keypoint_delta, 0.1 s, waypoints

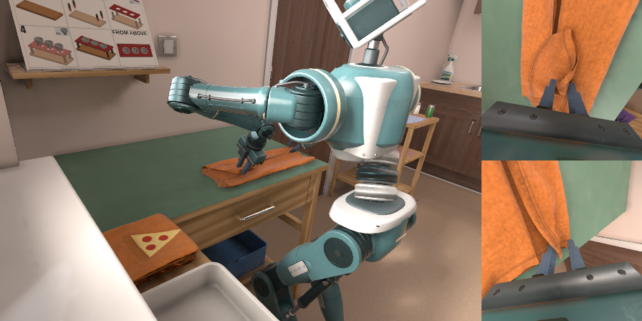R 265 488 1335, -39 76 52, -47 -65 60, 24. L 38 481 1058, -28 90 34, 54 44 -71, 24. Base. Camera 516, 3 39 92, 100 -7 0

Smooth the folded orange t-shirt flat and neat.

R508497493499500499499500499 L502494497507502492505506492 B500500500
